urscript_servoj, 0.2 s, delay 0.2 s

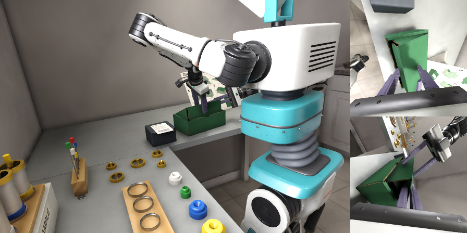R joints 19 56 -39 107 -52 29 35, 484 -100 115, 43 88 -20, 43 -1 90, 8. L joints 116 22 -123 112 -94 37 -9, 463 -14 122, 28 -38 -88, 93 -12 35, 62. Torso joints 398. Base. Camera -322 711 441, 77 -55 -32, -60 -79 -9
servoj([0.3263, 0.9713, -0.6867, 1.8742, -0.9073, 0.4997, 0.6167]) # right
rq_move(238) # right
servoj([2.0178, 0.3793, -2.1518, 1.9481, -1.6377, 0.6416, -0.1547]) # left
rq_move(131) # left
set_torso([0.398])
set_base([0.000, 0.000, 0.0000])

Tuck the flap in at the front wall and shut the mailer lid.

servoj([0.3296, 0.9688, -0.6870, 1.8706, -0.9056, 0.5103, 0.6143]) # right
rq_move(202) # right
servoj([2.0085, 0.3804, -2.1545, 1.9408, -1.6292, 0.6387, -0.1676]) # left
rq_move(121) # left
set_base([0.000, 0.000, 0.0002])
